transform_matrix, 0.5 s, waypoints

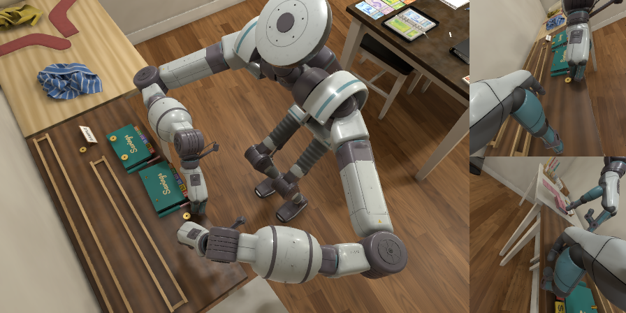R 620 88 3, 17 -1 -99, 40 92 6, 7, tips 24 39 134, 27 77 135, 9 55 93. L 717 246 88, 0 1 -100, -37 93 0, 82, tips 21 13 152, 22 -124 154, 9 -54 93. Camera 874 633 1218, -34 -43 -83, -80 60 1
right matrix: -0.901 0.399 0.171 0.620 0.402 0.915 -0.014 0.088 -0.162 0.056 -0.985 0.003; gripper: 0.007; thumb: 0.024 0.039 0.134; index: 0.027 0.077 0.135; middle: 0.009 0.055 0.093
left matrix: -0.927 -0.374 0.004 0.717 -0.374 0.927 0.006 0.246 -0.006 0.004 -1.000 0.088; gripper: 0.082; thumb: 0.021 0.013 0.152; index: 0.022 -0.124 0.154; middle: 0.009 -0.054 0.093

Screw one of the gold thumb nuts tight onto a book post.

right matrix: -0.908 0.406 0.108 0.609 0.408 0.913 -0.004 0.088 -0.100 0.040 -0.994 0.033; gripper: 0.009; thumb: 0.024 0.038 0.134; index: 0.027 0.078 0.135; middle: 0.009 0.055 0.092
left matrix: -0.830 -0.558 0.008 0.710 -0.558 0.830 0.003 0.223 -0.008 -0.002 -1.000 0.086; gripper: 0.052; thumb: 0.021 -0.010 0.153; index: 0.022 -0.107 0.155; middle: 0.009 -0.055 0.093
